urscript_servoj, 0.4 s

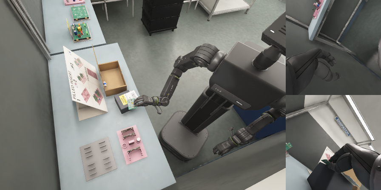R joints -30 26 -8 101 -105 -64 127, 374 -407 940, 74 -59 -34, 26 -21 94, 0, tips 13 32 104, 18 43 106, 4 44 105, -11 44 102, -23 40 92. L joints -48 18 -10 129 -1 -42 -19, 223 187 818, 11 26 -96, -81 58 7, 28, tips 12 -19 105, 19 -59 105, 6 -60 105, -8 -33 55, -18 -33 50. Torso joints 841. Base. Camera 728 -132 1839, -43 -28 -86, -63 77 7
servoj([-0.5221, 0.4475, -0.1309, 1.7677, -1.8292, -1.1145, 2.2085]) # right
rq_move(255) # right
set_thumb([0.013, 0.032, 0.104]) # right
set_index([0.018, 0.043, 0.106]) # right
set_middle([0.004, 0.044, 0.105]) # right
set_ring([-0.011, 0.044, 0.102]) # right
set_little([-0.023, 0.040, 0.092]) # right
servoj([-0.8461, 0.3103, -0.1824, 2.2527, -0.0214, -0.7391, -0.3341]) # left
rq_move(168) # left
set_thumb([0.012, -0.019, 0.105]) # left
set_index([0.019, -0.059, 0.105]) # left
set_middle([0.006, -0.060, 0.105]) # left
set_ring([-0.008, -0.033, 0.055]) # left
set_little([-0.018, -0.033, 0.050]) # left
set_torso([0.841])
set_base([0.000, 0.000, 0.0000])

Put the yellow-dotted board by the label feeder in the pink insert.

servoj([-0.5926, 0.4676, -0.0604, 1.9668, -1.7371, -1.0528, 2.0673]) # right
set_thumb([0.013, 0.043, 0.100]) # right
set_index([0.017, 0.034, 0.103]) # right
set_middle([0.004, 0.043, 0.104]) # right
set_ring([-0.010, 0.043, 0.101]) # right
rq_move(170) # left
set_base([0.000, 0.000, 0.0006])
